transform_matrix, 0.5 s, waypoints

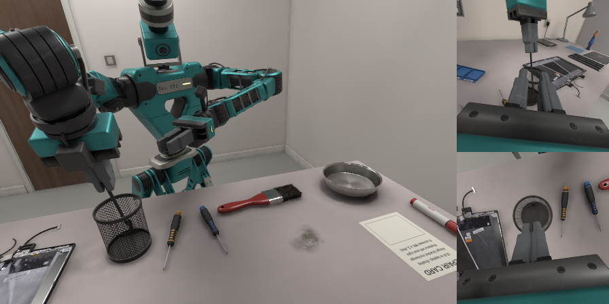R 450 -409 176, -31 20 -93, 56 83 -1, 5. L 409 -255 179, 22 -97 -9, -98 -22 0, 20. Camera 846 -504 369, -64 65 -41, 73 68 -7
right matrix: -0.765 0.563 -0.314 0.450 0.526 0.826 0.202 -0.409 0.373 -0.011 -0.928 0.176; gripper: 0.005
left matrix: 0.020 -0.976 0.215 0.409 -0.085 -0.216 -0.973 -0.255 0.996 0.001 -0.087 0.179; gripper: 0.020

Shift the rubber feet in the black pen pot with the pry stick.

right matrix: -0.727 0.601 -0.331 0.438 0.555 0.799 0.231 -0.403 0.403 -0.015 -0.915 0.173; gripper: 0.000
left matrix: 0.020 -0.977 0.214 0.409 -0.084 -0.215 -0.973 -0.255 0.996 0.002 -0.087 0.179
